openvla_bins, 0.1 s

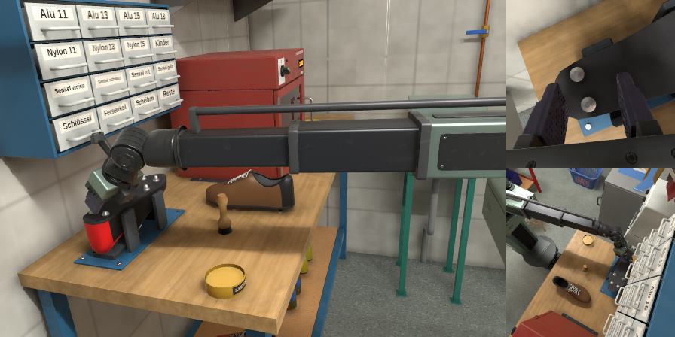R -327 68 854, -53 57 63, 55 -33 76, 50. Base. Camera 474, -6 -94 -34

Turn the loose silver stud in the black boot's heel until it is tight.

140 128 125 127 114 124 135 128 128 128
